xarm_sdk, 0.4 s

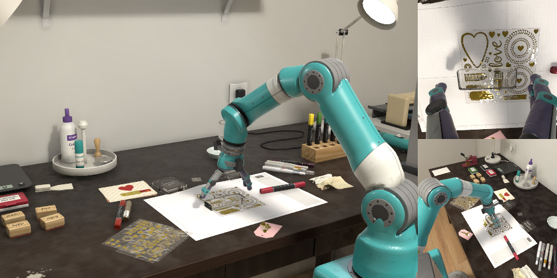R 177 -444 41, 0 -21 -98, -100 -1 0, 106, tips 0 -72 117, 10 72 118, -10 72 118. Camera 894 646 581, -50 -82 -29, -86 51 1
arm.set_servo_cartesian([176.9, -444.1, 40.7, 179.9, -12.2, -89.3])
arm.set_gripper_position(850)
arm.move_thumb(0.0, -72.5, 117.0)
arm.move_index(9.7, 71.7, 117.5)
arm.move_middle(-9.7, 71.8, 117.9)

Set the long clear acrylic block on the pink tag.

arm.set_servo_cartesian([177.5, -444.5, 18.5, 179.9, -12.2, -89.8])
arm.move_thumb(0.0, -68.5, 119.0)
arm.move_index(9.7, 70.5, 118.6)
arm.move_middle(-9.7, 67.8, 119.9)
